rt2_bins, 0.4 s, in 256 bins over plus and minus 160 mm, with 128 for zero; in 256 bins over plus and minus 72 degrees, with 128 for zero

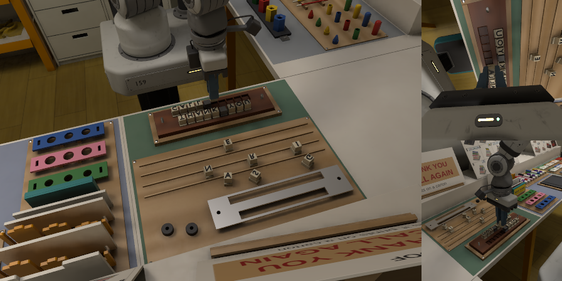R 372 113 870, 0 0 -100, 100 -7 0, 14. Camera 921 -12 1349, -64 13 -75, 27 96 -6

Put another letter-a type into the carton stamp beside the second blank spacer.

0 124 131 121 127 128 133 255
